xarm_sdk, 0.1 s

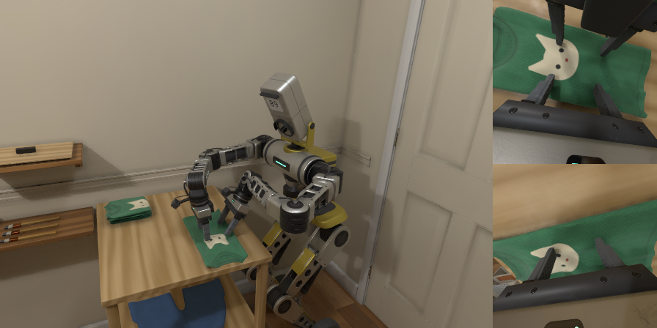R 479 50 813, -11 1 -99, -10 -99 0, 73. L 400 59 815, 52 -6 -85, -10 -99 1, 73. Base. Camera 870 1027 1488, -47 -81 -36, -87 49 2
right.set_servo_cartesian([479.1, 50.4, 812.7, 179.9, 6.1, -6.0])
right.set_gripper_position(566)
left.set_servo_cartesian([399.8, 58.8, 814.9, 179.3, -31.3, -5.5])
left.set_gripper_position(564)
base.move(0.0, 0.0, 0.0)

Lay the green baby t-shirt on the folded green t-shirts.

right.set_servo_cartesian([479.8, 49.7, 811.7, 179.9, 6.1, -6.0])
right.set_gripper_position(402)
left.set_servo_cartesian([393.4, 59.0, 813.9, 179.4, -31.3, -5.5])
left.set_gripper_position(401)
base.move(-0.2, 0.0, 0.0)
